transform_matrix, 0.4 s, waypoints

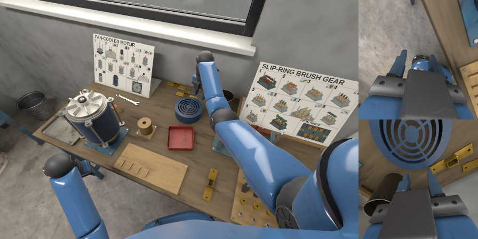R 707 -270 90, 2 1 -100, 85 53 2, 43. L 405 333 23, 20 13 -97, 28 -96 -7, 55. Base. Head -13 53. Camera 104 -17 713, 59 -13 -80, -22 -98 0
right matrix: -0.531 0.848 0.016 0.707 0.848 0.531 0.006 -0.270 -0.004 0.017 -1.000 0.090; gripper: 0.043
left matrix: 0.940 0.276 0.200 0.405 0.253 -0.958 0.133 0.333 0.229 -0.075 -0.971 0.023; gripper: 0.055
base: 0.000 0.000 0.000
head: -0.220 0.921

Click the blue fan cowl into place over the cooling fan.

right matrix: -0.501 0.866 0.008 0.712 0.866 0.501 0.007 -0.286 0.002 0.010 -1.000 0.077
left matrix: 0.956 -0.081 0.283 0.446 -0.106 -0.992 0.072 0.233 0.275 -0.099 -0.956 0.048; gripper: 0.051
head: -0.218 0.920
